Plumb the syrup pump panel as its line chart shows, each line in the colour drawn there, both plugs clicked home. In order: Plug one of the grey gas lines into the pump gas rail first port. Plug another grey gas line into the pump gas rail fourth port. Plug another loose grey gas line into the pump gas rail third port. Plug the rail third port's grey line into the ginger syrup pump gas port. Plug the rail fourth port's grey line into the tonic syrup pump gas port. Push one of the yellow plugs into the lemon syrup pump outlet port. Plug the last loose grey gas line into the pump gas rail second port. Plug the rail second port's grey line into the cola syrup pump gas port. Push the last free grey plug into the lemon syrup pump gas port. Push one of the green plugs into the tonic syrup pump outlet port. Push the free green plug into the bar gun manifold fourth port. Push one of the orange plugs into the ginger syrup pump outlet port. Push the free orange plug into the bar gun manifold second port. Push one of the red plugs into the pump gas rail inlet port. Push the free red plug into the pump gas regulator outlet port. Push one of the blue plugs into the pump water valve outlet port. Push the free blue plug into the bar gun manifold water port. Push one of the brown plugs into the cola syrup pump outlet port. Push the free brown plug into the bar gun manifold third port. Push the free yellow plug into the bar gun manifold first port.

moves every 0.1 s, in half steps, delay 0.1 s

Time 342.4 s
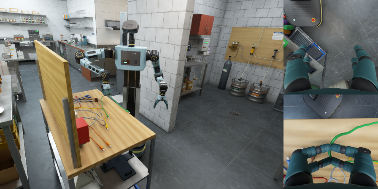C523 R421653595500600500562500421000t519494608i519507609m481507609r481494608e356568621 L557675595500600500600500495112t519566631i519434631m481434631r481566631e553619671

R540396438500494500500e526460453
R543400434500492500500
R543402432500492500500
R546402429500492500500
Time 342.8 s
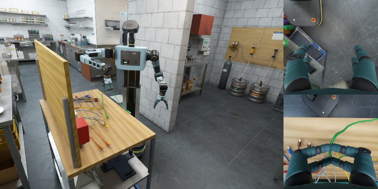C523 R428634583500600500564500423000t519494608i519507609m481506609r481494608e359561614 L557675595500600500600500495112t519566631i519434631m481434631r481566631e553619671

R546402429500490500500
R546404427500486500500
R548408427500482500500
R551412426500478500500
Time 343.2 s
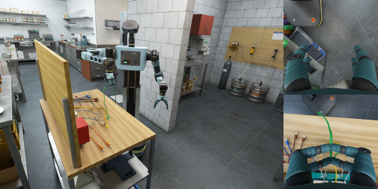C523 R435618571500600500569500428000t519494608i519506609m481506608r481494608e366556605 L557675595500600500600500495112t519566631i519434631m481434631r481566631e553619671

R552414422498472500500e563462451
R552416420498468500500
R552418420498464500500
R554420420498458500500
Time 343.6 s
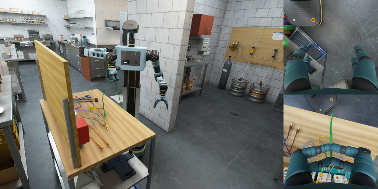C523 R443606559500600501578500438000t519494608i519506609m481506608r481494609e376550597 L557675595500600500600500495112t519566631i519434631m481434631r481566631e553619672

R556424421498452500500
R555432427498444500500
R551444434498438500500
R546454445498434500500
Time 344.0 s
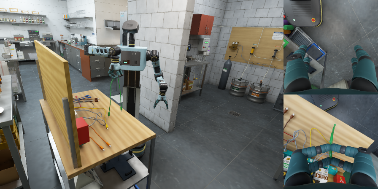C523 R453592544500600501593500464000t519494608i519506609m481506609r481494609e390545590 L557675595500600500600500495112t519566631i519434631m481434631r481566631e553619672

R543462451498432500500e574484485
R537468457496438499500
R531474464496446499500
R523480473496456499500
